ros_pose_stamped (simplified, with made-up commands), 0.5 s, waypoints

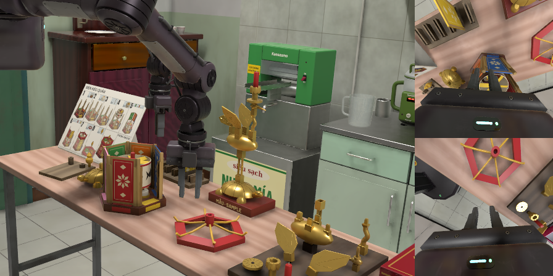R 460 -281 931, 0 1 -100, 93 -37 0, 26. L 477 141 969, 0 -2 -100, 1 -100 2, 20. Base. Camera 129 -1418 1392, 30 92 -26, 95 -30 4
right_pose: {position: {x: 0.4600, y: -0.2810, z: 0.9312}, orientation: {x: -0.826, y: -0.563, z: -0.002, w: 0.002}}
right_gripper: {position: 0.0261}
left_pose: {position: {x: 0.4768, y: 0.1411, z: 0.9694}, orientation: {x: 1.000, y: 0.004, z: -0.001, w: 0.010}}
left_gripper: {position: 0.0197}
base: {forward: 0.0000, left: 0.0000, turn_left: 0.000}

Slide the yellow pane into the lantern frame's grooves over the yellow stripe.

right_pose: {position: {x: 0.4602, y: -0.2803, z: 0.9313}, orientation: {x: -0.826, y: -0.563, z: -0.002, w: 0.002}}
left_pose: {position: {x: 0.5976, y: 0.2485, z: 0.9403}, orientation: {x: 0.970, y: 0.242, z: 0.005, w: 0.020}}
